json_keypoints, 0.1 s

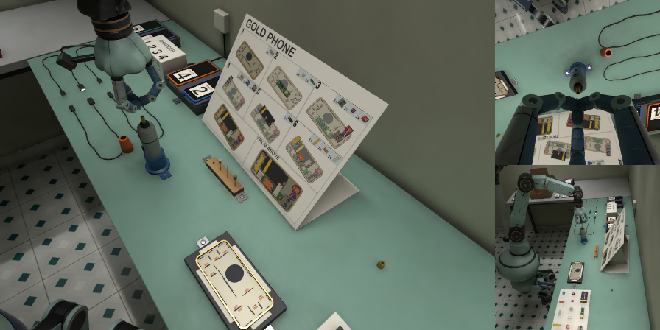R 427 -140 184, -1 -1 -100, 99 16 -1, 0, tips 0 -8 131, 6 4 131, -6 4 131. Base. Camera 20 -491 561, 64 19 -75, 29 -96 1
{"arm": {"points": [427.6, -138.9, 304.3, 417.1, -141.3, 184.3, 436.9, -138.0, 184.2], "thumb": [0.0, -7.6, 131.1], "index": [6.1, 4.3, 131.5], "middle": [-6.3, 3.8, 131.1]}, "base": [0.0, 0.0, 0.000]}

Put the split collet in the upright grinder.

{"arm": {"points": [428.4, -138.3, 301.3, 411.3, -141.7, 181.4, 444.2, -136.2, 181.2], "thumb": [0.0, 8.9, 116.7], "index": [-14.9, -10.5, 107.4], "middle": [14.5, -8.6, 108.6]}}
